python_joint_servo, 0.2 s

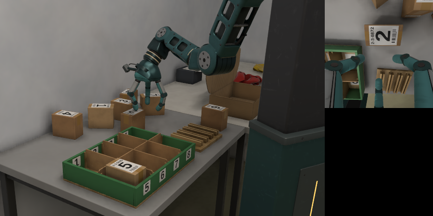R joints -5 17 85 41 -99 99, 472 106 922, 0 0 -100, 7 -100 0, 71, tips 0 -44 152, 38 22 152, -38 22 152. Torso joints 811. Base. Camera -643 644 1333, 83 -45 -32, -46 -89 4
arm.servo_j([-0.090, 0.304, 1.487, 0.708, -1.724, 1.730])
arm.gripper.move(0.071)
arm.move_thumb(0.000, -0.044, 0.152)
arm.move_index(0.038, 0.022, 0.152)
arm.move_middle(-0.038, 0.022, 0.152)
torso.move(0.811)
base.move(0.000, 0.000, 0.000)

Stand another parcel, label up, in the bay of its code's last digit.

arm.servo_j([-0.094, 0.314, 1.466, 0.705, -1.715, 1.728])
base.move(0.007, 0.000, -0.001)
